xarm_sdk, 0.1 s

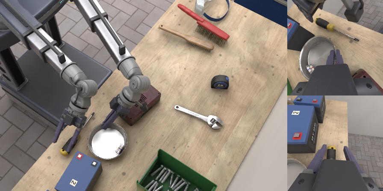R 607 -467 57, 2 -75 -66, -100 -3 0, 54. L 683 -307 34, -26 -60 -76, -67 67 -31, 6. Camera 1093 -711 1329, -25 41 -88, 83 56 3
right.set_servo_cartesian([607.0, -466.8, 57.3, 179.9, -48.7, -88.0])
right.set_gripper_position(579)
left.set_servo_cartesian([682.5, -306.8, 34.2, -158.0, -35.3, -148.2])
left.set_gripper_position(59)

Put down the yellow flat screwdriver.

right.set_servo_cartesian([606.8, -466.7, 57.5, 179.9, -48.7, -88.0])
left.set_servo_cartesian([682.5, -306.7, 33.9, -158.1, -35.3, -148.2])
left.set_gripper_position(282)
